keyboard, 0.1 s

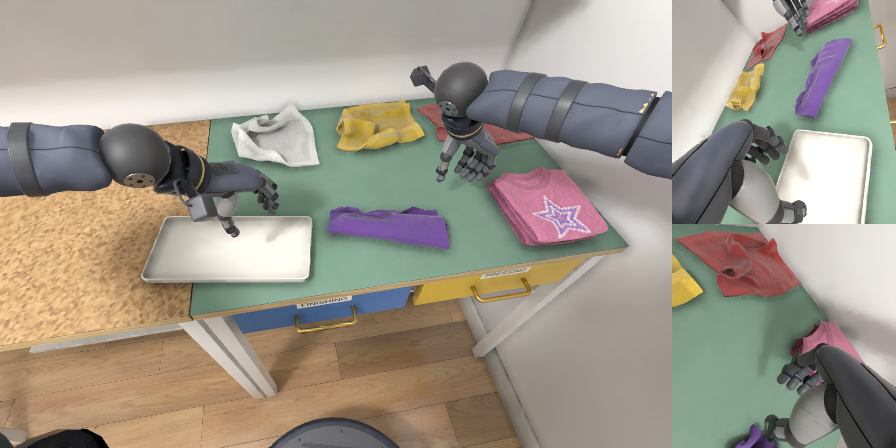R 237 458 492, -13 99 -7, 86 15 49, 39, tips 15 20 125, 21 74 126, 4 74 125, -13 74 122, -27 77 109. L -146 443 359, 1 100 1, -71 1 -70, 60, tips 14 -10 125, 21 -84 126, 4 -84 126, -12 -85 122, -27 -87 109. Base. Head 5 52. Camera 1345, 0 79 62, 100 0 0

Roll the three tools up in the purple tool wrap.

R> a8 f1 s4 q3 x24 thumb 0 3 0 middle 0 -4 0 ring 0 -3 0 little 0 -3 0
